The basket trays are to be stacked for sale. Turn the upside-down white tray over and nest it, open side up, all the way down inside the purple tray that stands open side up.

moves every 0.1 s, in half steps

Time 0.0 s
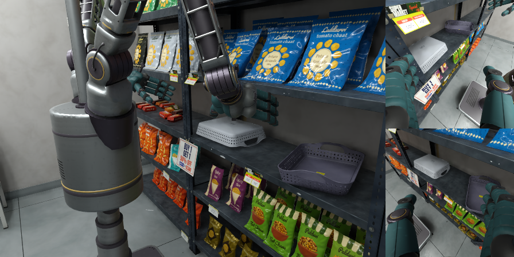C517 R547572527532549581594494467202t500381732i537616735m500616735r463616735e480426465 L450580679580546463459497409202t500620732i537383734m500383734r463383734e365432683

R498496500 L498498500t500499500i500501500m500501500r500501500
R497494493 L505500497t500494500i500506500m500506500r500506500
R494490485500498500500 L513504494500498498500t500488500i500512500m500512500r500512500
R489482466500496500500 L532516487501496494500t500489500i500512500m500512500r500512500
R486470445500492500500 L556528478502492488500t500490500i500511500m500511500r500511500
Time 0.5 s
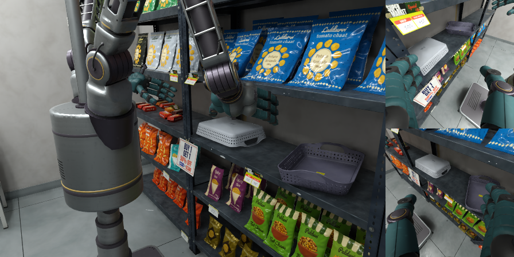C517 R546569522530549582595494469202t500381732i537616735m500616735r463616735e479426465 L455583678582544464461499408184t500608732i537396735m500396735r463396735e367434685

R482462431498490500500 L575538471502490486500t500493500i500511500m500511500r500511500
R480458422498490502500 L584544468502488486500t500494500i500511500m500511500r500511500
R477454415500490502500 L588546467502486486500t500494500i500511500m500511500r500511500
R475454415500488500500 L590544465502486484500t500493500i500511500m500511500r500511500
R475456415500486500500 L590544465502486484500t500492500i500511500m500511500r500511500
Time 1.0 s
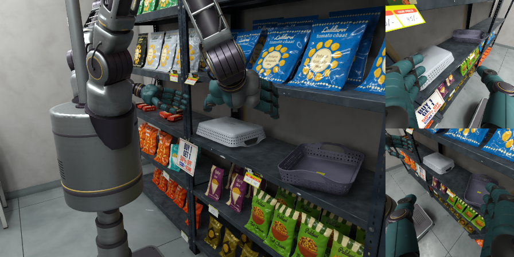C517 R540558501523551583597493478202t500381732i537616735m500616735r463616735e472422466 L480595670591532473470505405157t500598733i537413735m500413735r463413735e376455702

R477456415502488500500 L588544467502486484500t500491499i500510500m500510500r500510500
R478458420502488500500 L590544469502486486500t500491499i500505500m500505500r500505500
R477460428500490500500 L589544473502486486500t500491499i500503500m500503500r500503500
R480468444500492502500 L590540481502488488500t500490500
R487480466502494500500 L591534498501490492500t500495501i500505500m500505500r500505500
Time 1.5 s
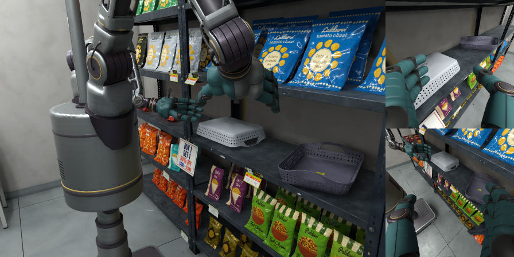C517 R535549482515552584599494486202t500381732i537616735m500616735r463616735e470422464 L505606663597520483481509402136t500585732i537420735m500420735r463420735e391485715

R492490485 L591526512501492494500t500499500i500501500m500501500r500501500
R497494495502498500500 L592522522501494496500t500499500i500501500m500501500r500501500
R496496499 L591520528502494498500t500488500i500505500m500505500r500505500
L593518528502494498500t500497500i500499500m500499500r500499500
L592518530502494498500i500498500m500498500r500498500
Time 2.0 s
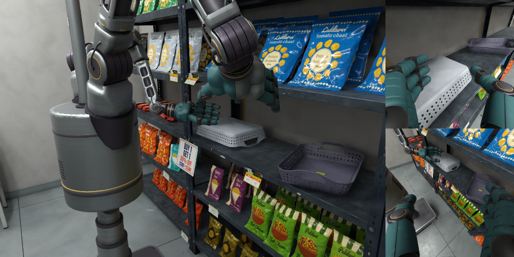C517 R535548481514551585599494487202t500381732i537616735m500616735r463616735e471423463 L531613669598515486485510402127t500579732i537424735m500424735r463424735e406498715

L590520530502494498500e552542490
L589518528503494496500e544542493
L581516527502494498500
L561510522502494498500
L538504514
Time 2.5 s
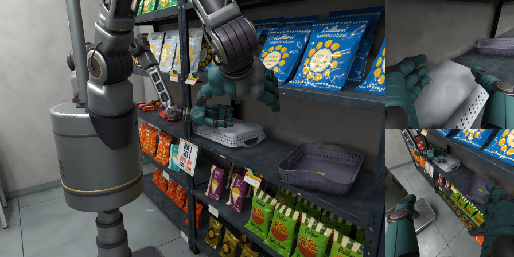C517 R535548481514551585599494487202t500381732i537616735m500616735r463616735e471423463 L552618676599513489487512401131t500581732i537422735m500422735r463422735e418509713

L517500509
L503496505
hold
L496496501500498500500
hold
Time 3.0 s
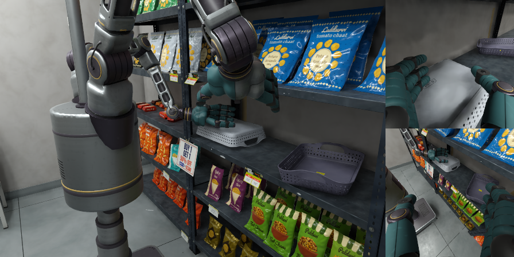C517 R535548481514551585599494487202t500381732i537616735m500616735r463616735e471423463 L553618676599513491489512401131t500581732i537422735m500422735r463422735e419509712

L498498500
R496496501
R494494501
R493492503
hold
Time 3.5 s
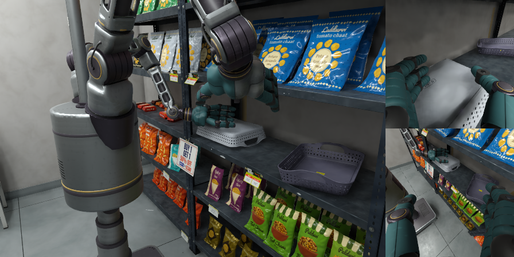C517 R535548481514551585599494487202t500381732i537616735m500616735r463616735e471422463 L553619676599513491489512401131t500581732i537422735m500422735r463422735e419510712

R496496501 L498496502
hold
hold
L498500502
L499504504
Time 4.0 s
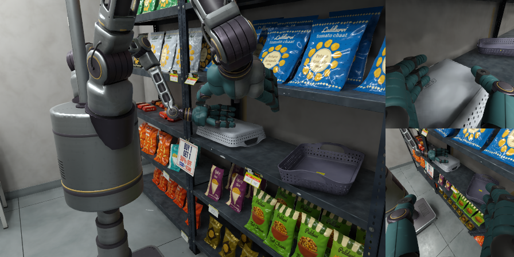C517 R535548481514551585599494487202t500381732i537616735m500616735r463616735e471422463 L554619677599513491489512401131t500581732i537422735m500422735r463422735e419510712

L499508504
L500508502
L498508502
L498506502
L496506501
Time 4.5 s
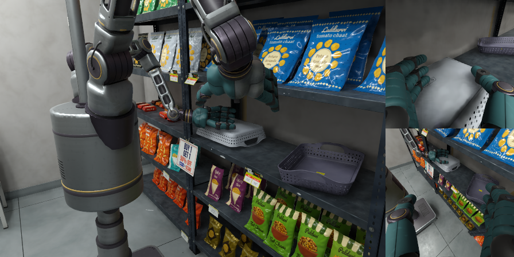C517 R535548481514551585599494487202t500381732i537616735m500616735r463616735e471422463 L554621677599513491489512401131t500581732i537422735m500422735r463422735e420512712

L496506499
L498496502500500500500
L498494502
hold
hold
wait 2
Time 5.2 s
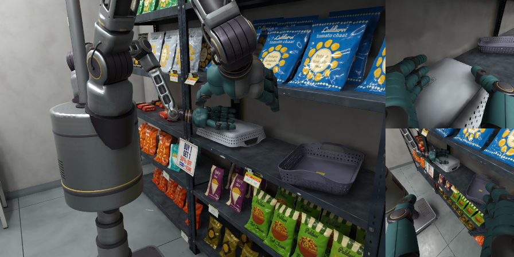C517 R535548481514551585599494487202t500381732i537616735m500616735r463616735e471422463 L554621677599513491489513401131t500581732i537422735m500422735r463421735e420512712

L496502501
L496506499
L498504490
L498502475498500502500
L497502453
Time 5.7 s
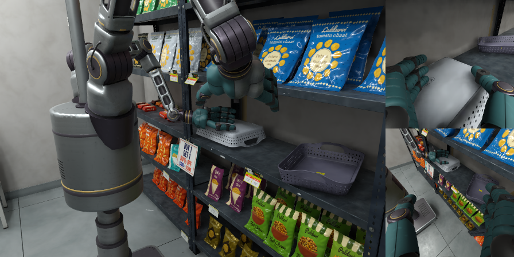C517 R534548481514551585599494487202t500381732i537616735m500616735r463616735e471422463 L554622675599513491489514402131t500581732i537422735m500422735r463418734e421513712

L494502436r500504500
L480500430r500505500
L465500436r500506500
L452500446r500507501
L443500451
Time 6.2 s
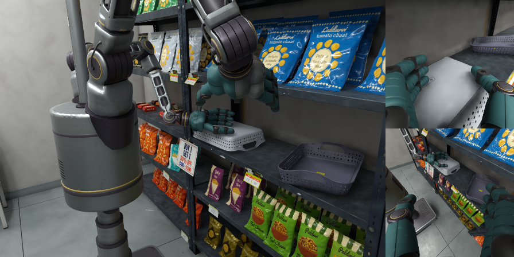C517 R535548481514551585599494487202t500381732i537616735m500616735r463616735e471422463 L548622659599513492490514402131t500581732i537422735m500421735r463419734e424515711

L438502454e480520509
L440502456r500505500
L453502466r500505500
L469502477
L486500488
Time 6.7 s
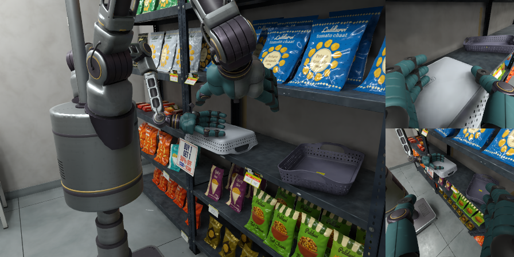C517 R534548481514551585599494487202t500381732i537616735m500616735r463616735e471422463 L536622650599513491490514402132t500581732i537421735m500421735r463421735e420517712

L493502495
hold
Lr500505500
hold
hold
Lr500504500
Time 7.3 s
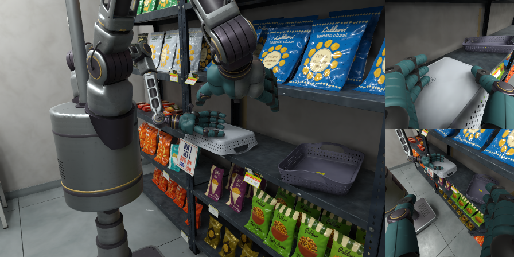C517 R535548481514551585599494487202t500381732i537616735m500616735r463616735e471422463 L535622649599513491489514402132t500581732i537421735m500421735r463422735e420518712

L494498499t500496500i500505500m500505500r500506500
L492494497t500490500i500510500m500510500r500511500
L485486494t500489500i500512500m500512500r500512500
L473474490494498499500t500491500i500512500m500512500r500512500
L455468493492498497500t500494500i500512500m500512500r500512500
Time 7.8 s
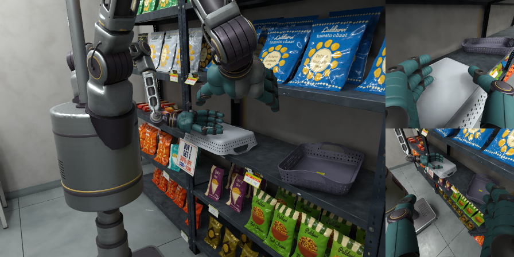C517 R535548481514551585599494487202t500381732i537616735m500616735r463616735e471422463 L532619648599513491490512401108t500571732i537435735m500435735r463434734e419516713

L432470498489498494500t500495500i500512500m500512500r500512500
L414478507485496492500t500492500i500512500m500512500r500512500e434518524
L403484513481496491500t500489500i500512500m500512500r500512500e419532524
L396486516479496489500t500489500i500512500m500512500r500512500
L392488516482496487500t500488500i500512500m500512500r500512500
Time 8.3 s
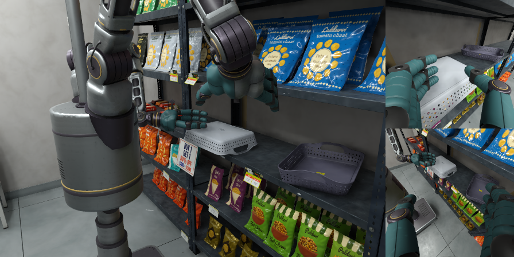C517 R534548481514551585599494487202t500381732i537616735m500616735r463616735e471422463 L508614650600507494494498400078t500559732i537453735m500453735r463452735e401518718

L395490514482496487500t500488500i500512500m500512500r500512500
L399492515480496487500t500487500i500505500m500505500r500505500
L409500514478496486500t500487500i500505500m500505500r500505500
L425516511476494486500t500497499r500502500
L448536506474494484500t500490497i500508499m500508499r500508499
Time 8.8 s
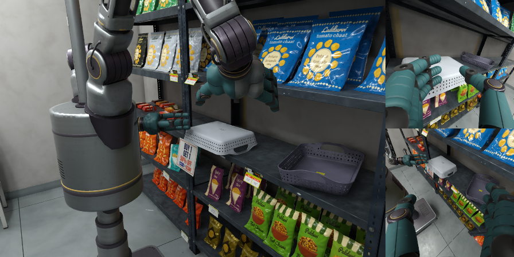C517 R534548481514551585599494487202t500381732i537616735m500616735r463616735e471422463 L484615654600496499498478402054t500545732i537463735m500463735r463462734e381527721

L471556506472496482500t500495500i500501500m500501500r500501500
L483568504470496481500t500491498i500503499m500503499r500503499
L490572502470496483500t500499501i500497500m500497500r500498500
L490572500470496483500
L490572500470496483500r500498501
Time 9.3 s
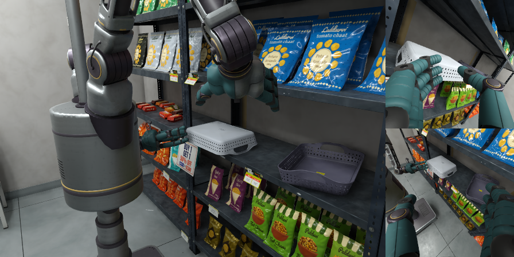C517 R535548481514551585599494487202t500381732i537616735m500616735r463616735e471422463 L481633655598479504494453412047t500539732i537464734m500464734r463464734e375558715

L490572502470496483500
L490572502470498485500
L493572503470500485500e502596450
L499570504472500484500e500594445
L512562504472500484500e481592438
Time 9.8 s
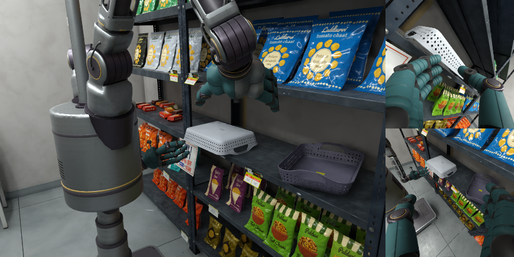C517 R535548481514551585599494487202t500381732i537616735m500616735r463616735e471422463 L480652655592463511481433428048t500539732i537463734m500463734r463463735e374586701

L529546509472500486500e485578441
L543532511476500486500
L551522512477502488500
L547514511481502491500
L531508509486500496500
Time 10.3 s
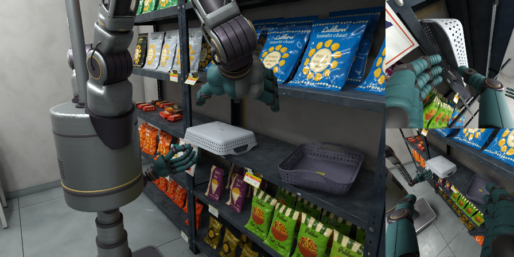C517 R535548481514551585599494487202t500381732i537616735m500616735r463616735e471422463 L491660658586451516467424443048t500539732i537463734m500463734r463463735e378604687

L514502504
L504498503497498504500
hold
hold
L498498500
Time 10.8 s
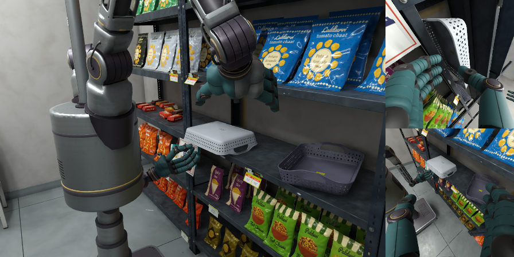C517 R534548481514551585599494487202t500381732i537616735m500616735r463616735e471422463 L492660659586453517469423445048t500539732i537463734m500463734r463463735e379605686

hold
hold
L496496499
hold
L496496501
hold
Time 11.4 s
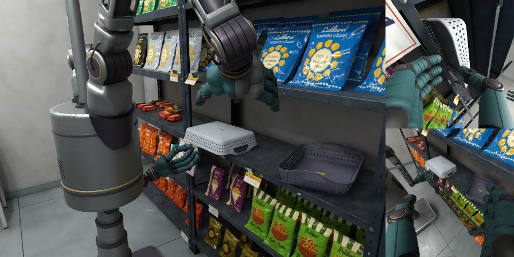C517 R535548481514551585599494487202t500381732i537616735m500616735r463616735e471422463 L492660659586453517469423445048t500539732i537463734m500463734r463463735e379604686

hold
L500492498t500498500i500502500m500502500r500503500
L502484498t500495500i500504500m500504500r500506500
L507472497500498500500
L511462496t500495500i500504500m500504500r500506500
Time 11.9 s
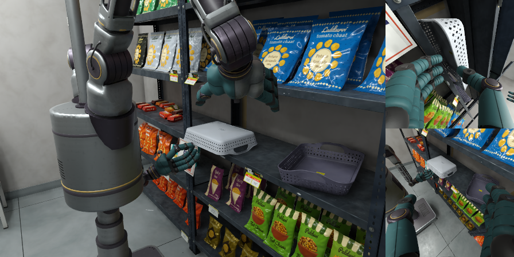C517 R535548481514551585599494487202t500381732i537616735m500616735r463616735e471422463 L493656658587453518470422444040t500535732i537467734m500467734r463468735e379603688

L513454494502498498500t500495500i500504500m500504500r500506500
L515452492502498498500i500504500m500504500r500506500
L513454492502498498500t500496500i500504500m500504500r500506500
L511458494t500496500i500504500m500504500r500506499
L507470497t500496500i500504500m500504500r500506499
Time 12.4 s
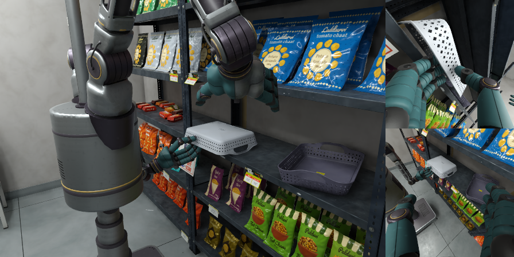C517 R535548481514551585599494487202t500381732i537616735m500616735r463616735e471422463 L498645656586453520471423443029t500529732i537473734m500473734r463477734e379598692

L504480499500500498500t500496500i500504500m500504500r500505500
Lt500496500i500504500m500504500r500504500
Lt500496500i500504500m500504500r500504500
Lt500496500i500504500m500504500r500505500
Lt500496500i500504500m500504500
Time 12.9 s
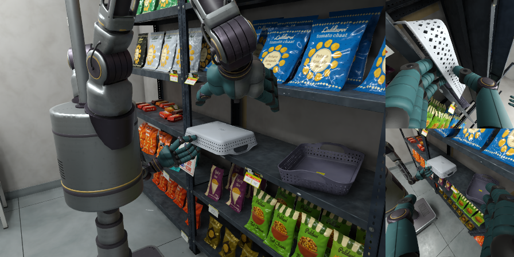C517 R535548481514551585599494487202t500381732i537616735m500616735r463616735e471422463 L498643656586453520471423443018t500524732i537478734m500478734r463484734e379597693

Lt500501500i500504500m500504500r500504500
Li500504500m500504500r500505500
Li500504500m500504500
Li500504500m500504500r500505500
Li500504500m500504500r500503500
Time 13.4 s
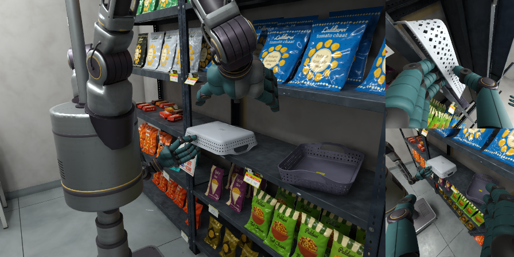C517 R535548481514551585599494487202t500381732i537616735m500616735r463616735e471422463 L498644656586453520471423443013t500526732i537484734m500484734r463489735e379597693

Li500504500m500504500r500501500
Li500504500m500504500r500499500
Li500504500m500504500r500499500
Li500500501m500500501r500501500
Lt500492497i500503498m500502498r500505498
Lt500484494i500507497m500506497r500509497
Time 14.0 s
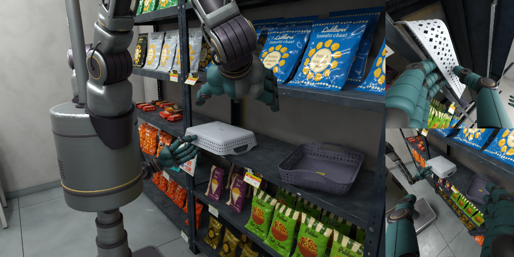C517 R535548481514551585599494487202t500381732i537616735m500616735r463616735e471422463 L498643656586453520471423443008t500525731i537488735m500488734r463490735e379597693

Lt500478491i500510495m500510495r500512495
hold
Li500510496r500511495
L498498502
hold
hold
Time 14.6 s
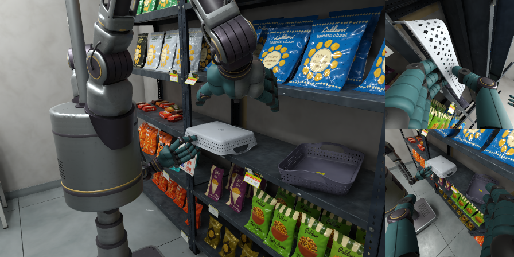C517 R535548481514551585599494487202t500381732i537616735m500616735r463616735e471422463 L498643656586452519470424443003t500521730i537490733m500490733r463492734e380597693

L496488499500502500500e507492507
L494474497498506498500e510482514
L493448495497512491500
L491424491496518487500
L490408488496522483500m500508497r500511495
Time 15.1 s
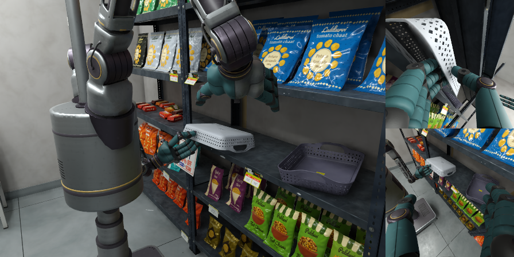C517 R535548481514551585599494487202t500381732i537616735m500616735r463616735e471422463 L497634654584448513462425447000t500519730i537492733m500492732r463493733e381591698

L490400486495524479500
L490398486494522475500r500511496e491474519
L490398484492520472500t500484493e486488510
L483400481490518474500m500506498e495490507
L479404477491516476500e477498503
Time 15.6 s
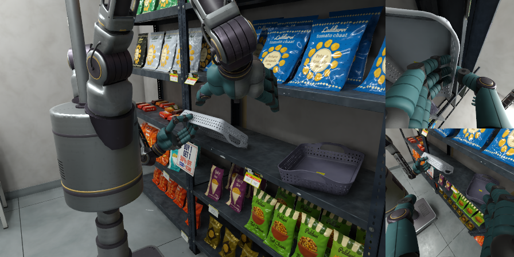C517 R535548481514551585599494487202t500381732i537616735m500616735r463616735e471422463 L495607650575433502439431461000t500520730i537492732m500494732r463495733e380582704

L470418473497510481500e465500501
L458434469504506484500
L457460465514504486500t500480491m500504499r500507497
L463484462523502483500
L468502459527502480500
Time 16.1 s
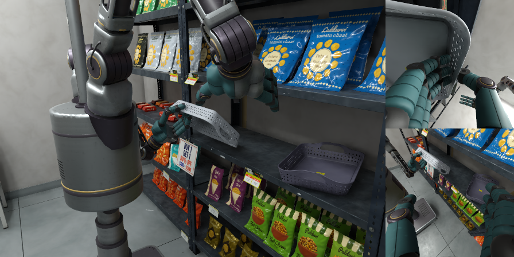C517 R534548481514551585599494487202t500381732i537616735m500616735r463616735e471422463 L486593641567426494430440461000t500521731i537491733m500494732r463496732e374579706

L470510455532502477500
L471514451534500479500
L476514448533500483500
L480516446534498489500
L482516445536498491500
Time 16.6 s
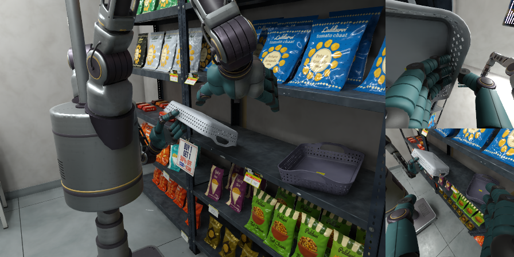C517 R535548481514551585599494487202t500381732i537616735m500616735r463616735e471422463 L479597626557423472424463446000t500521731i537491733m500494732r463496732e377581705

L484518445538498492500
L486516447538500490500
L488516450536500487500
L488516450537500485500r500505498
L488516450535502483500e531480509
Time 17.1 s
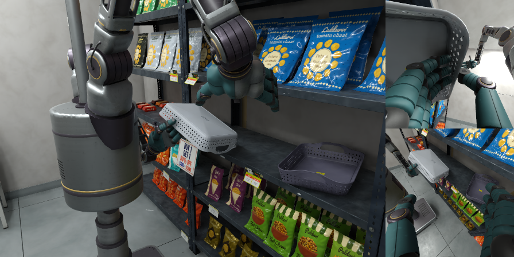C517 R535548481514551585599494487202t500381732i537616735m500616735r463616735e471422463 L476602611552431450423488437000t500521731i537491733m500494732r463497732e379577706

L489514452535502483500
L491514452533502481500
L493512454532504479500
L502510458534502479500
L512504463533498481500
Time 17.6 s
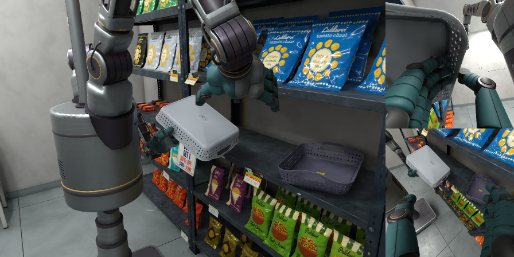C517 R535548481514551585599494487202t500381732i537616735m500616735r463616735e471422463 L474607598541440431423519439000t500521731i537490733m500494732r463497732e386573708

L523500469535494483500
L530496474535492483500
L534494477537490485500
L536492475535490485500t500480490i500511496r500503499
L536494475535492483500
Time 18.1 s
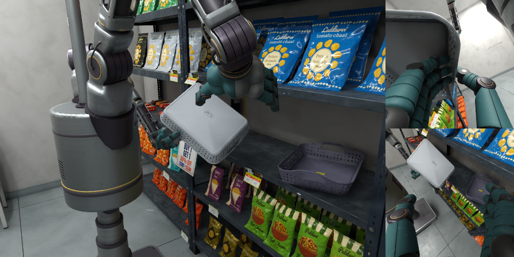C517 R535548481514551585599494487202t500381732i537616735m500616735r463616735e471422463 L482608589539458418432547444000t500520731i537490734m500493732r463497732e389563712

L536494477535494483500
L536492477535494483500
L536492477533496483500e527454510
L538492477533496481500t500482492i500513494m500506498r500504499e527456508
L540492480533494481500e519462507
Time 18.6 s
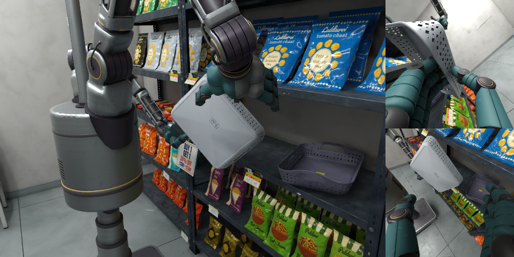C517 R535548481514551585599494487202t500381732i537616735m500616735r463616735e471422463 L493608582538479410443571460000t500518729i537488735m500491733r463495733e395552715

L547488485531492481500e511470506
L552486490529488480500t500484493m500510496r500510496e503480505
L558484493527484482500e495492503
L561484495527482482500e490504500
L563484498527482482500e488510500
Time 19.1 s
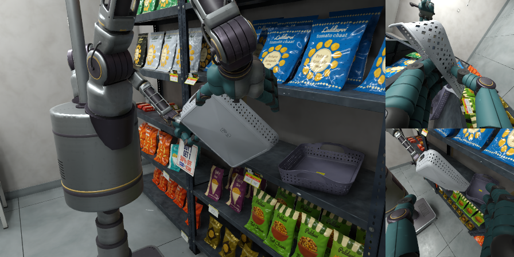C517 R535548481514551585599494487202t500381732i537616735m500616735r463616735e471422463 L508606578545499411459588478000t500518729i537488735m500490734r463493734e397545716

L565482498527482482500e494514497
L565484496529482482500
L567482496529484482500
L567482496531486484500
L569482496531486484500
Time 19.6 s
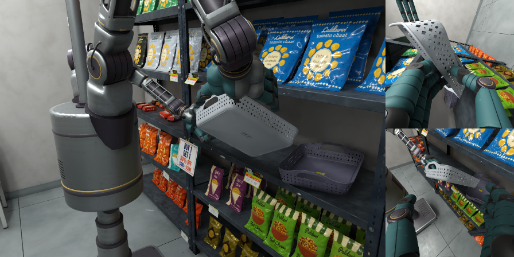C517 R535548481514551585599494487202t500381732i537616735m500616735r463616735e471422463 L527604577557517419474596501000t500518729i537489735m500490734r463493735e400545716

L572482495530486486500t500484494i500514494m500511495r500511495
L574484495530484486500
L578490494528482486500
L580496494526478488500e539572468
L584502495526476490500e543590458
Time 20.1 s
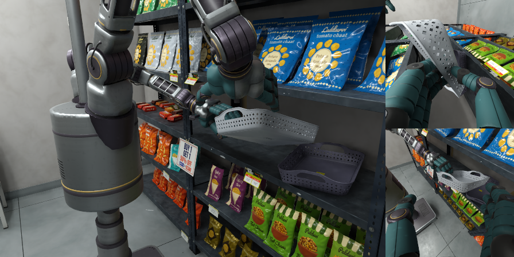C517 R535548481514551585599494487202t500381732i537616735m500616735r463616735e471422463 L548603576569532435481594527000t500518729i537489734m500490734r463492735e413550711

L588504495524474489500t500485494r500513494e549600447
L590508496524472489500e560592438
L590508496524472491500e571576434
L588508495523472493500e589540433
L588508495523474495500e603502433
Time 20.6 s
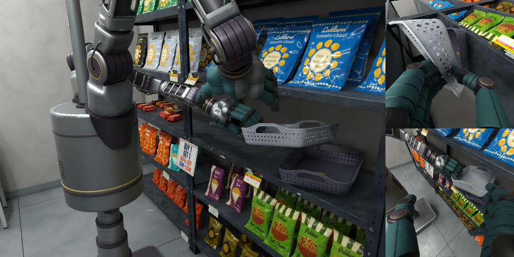C517 R535548481514551585599494487202t500381732i537616735m500616735r463616735e470422464 L573607575582542461477586545000t500518729i537490734m500490734r463492736e433562697

L586504493523476497500e604492429
L582504494522478499500e594496425
L559502497516482498500e568504438
L535498499509488497500r500514492e541506458
L510498500503494496500e517510478
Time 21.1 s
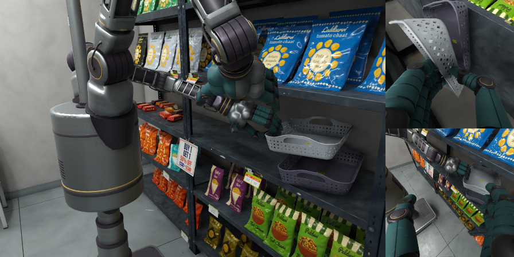C517 R535548481514551585599494487202t500381732i537616735m500616735r463616735e470422464 L592610574586548483467577555000t500518729i537490734m500490734r463492736e454558682

L500494502501498496500
hold
L498496502499500496500
hold
L496496499499500496500
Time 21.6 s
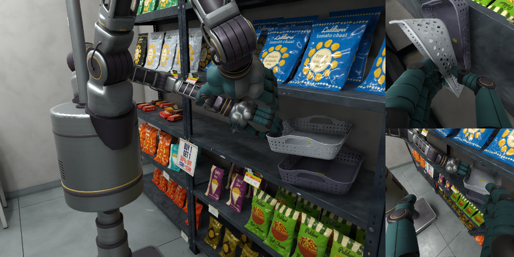C517 R535548481514551585599494487202t500381732i537616735m500616735r463616735e470422464 L593610574586548484468577555000t500518729i537490734m500490734r463491735e455559681

L496494501
Lt500486495m500512495r500516493
hold
hold
L498494502
